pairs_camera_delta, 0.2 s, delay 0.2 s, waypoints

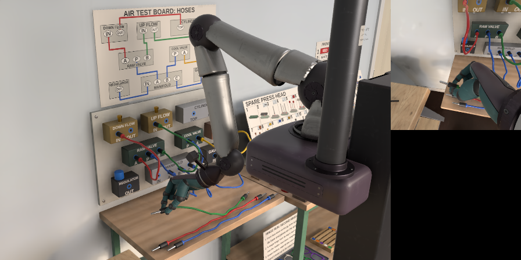R -83 225 1152, -51 86 -3, -55 -29 79, 2, tips 17 35 124, 16 58 126, 6 45 63, -11 43 55, -22 42 50. Base. Camera 1604, 0 -94 -35

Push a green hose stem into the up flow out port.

position x=+63 y=-89 z=+5 rotation rx=-0.8 ry=+14.6 rz=+3.4 grip=-2 thumb thumb_x=+1 thumb_y=+19 thumb_z=-7 index index_x=+4 index_y=-18 index_z=-8 middle middle_x=+0 middle_y=+0 middle_z=+0 ring ring_x=+0 ring_y=+0 ring_z=+0 little little_x=+1 little_y=-1 little_z=+1 | base forward=+1 left=+0 turn_left=+0.0
